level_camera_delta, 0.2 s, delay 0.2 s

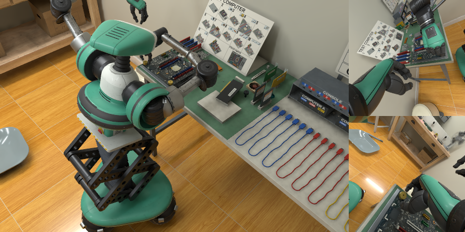R -161 1063 1377, 2 100 0, -75 2 66, 19, tips 15 23 125, 15 71 126, 6 43 74, -10 40 65, -22 39 58. L -199 939 1565, 1 100 1, -94 0 34, 13, tips 15 -33 125, 24 -61 126, 7 -61 126, -10 -41 66, -21 -39 59. Base. Camera 1964, -1 74 67, 100 1 0

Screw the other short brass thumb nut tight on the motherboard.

R499503501498402501499t500500500i500500500m500500500r500500500l501500501 L500500500500500500501t500500500i500500500m500501500r500500500l500500500 B500500500
